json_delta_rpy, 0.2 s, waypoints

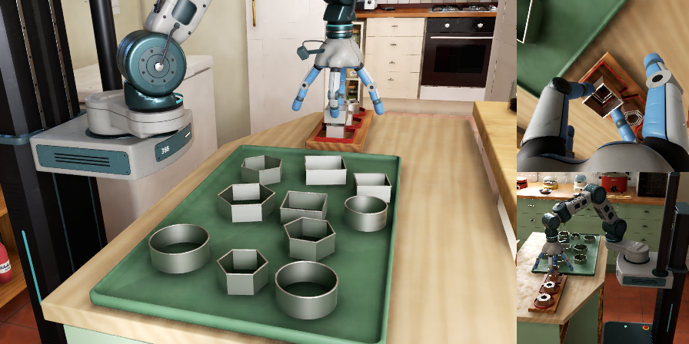R 516 202 97, 0 1 -100, 0 100 1, 46, tips 0 -33 157, 97 0 156, 0 32 157, -98 0 156. Base. Camera 673 -891 383, -29 88 -38, 95 30 -3

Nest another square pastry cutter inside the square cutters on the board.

{"arm": {"position": {"x": 0.0, "y": 0.0, "z": -8.1}, "rotation": {"roll": -0.1, "pitch": 0.2, "yaw": 0.0}, "grip": 0.20, "thumb": {"thumb_x": 0.0, "thumb_y": 7.1, "thumb_z": -2.1}, "index": {"index_x": -0.4, "index_y": 0.0, "index_z": 0.2}, "middle": {"middle_x": 0.0, "middle_y": -12.1, "middle_z": -4.1}, "ring": {"ring_x": -0.7, "ring_y": 0.0, "ring_z": -0.4}}, "base": {"forward": 0.1, "left": 0.0, "turn_left": 0.0}}
